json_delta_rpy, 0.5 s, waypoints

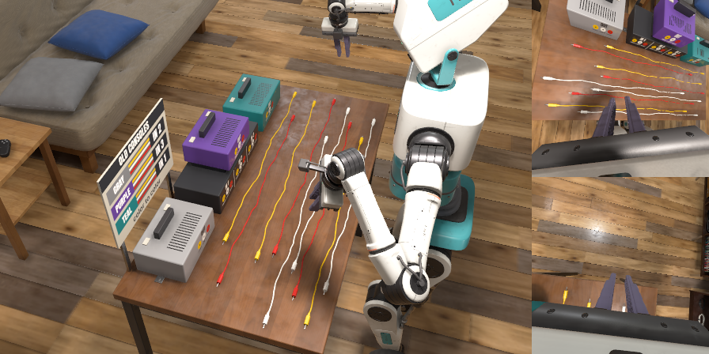R 414 -574 182, -12 -32 -94, -99 0 12, 22. L 309 313 266, 32 -30 -90, 23 -89 38, 22. Base. Camera 115 1309 1343, 23 -68 -70, -95 -31 -1

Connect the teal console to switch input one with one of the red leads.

{"right": {"position": {"x": 69.3, "y": 144.1, "z": -27.5}, "rotation": {"roll": -5.2, "pitch": -3.1, "yaw": -0.4}}, "left": {"position": {"x": 110.4, "y": 80.5, "z": -106.4}, "rotation": {"roll": 2.6, "pitch": 3.5, "yaw": 31.8}}, "base": {"forward": -0.1, "left": 0.0, "turn_left": 0.0}}
